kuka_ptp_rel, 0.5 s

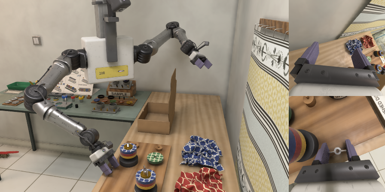R joints 70 38 -103 85 53 -24 -150, 621 -161 35, 52 41 -75, 62 -78 0, 47. L joints 56 129 -63 142 46 -35 -95, 318 531 382, 79 26 -55, 43 -88 20, 94. Torso joints 375. Base. Camera 1503 -349 706, -87 35 -34, 37 93 -1

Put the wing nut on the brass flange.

R: PTP_REL {A1 4.72, A2 2.65, A3 5.51, A4 12.28, A5 -5.68, A6 -14.90, A7 13.11}
R: GRIP(36.9)
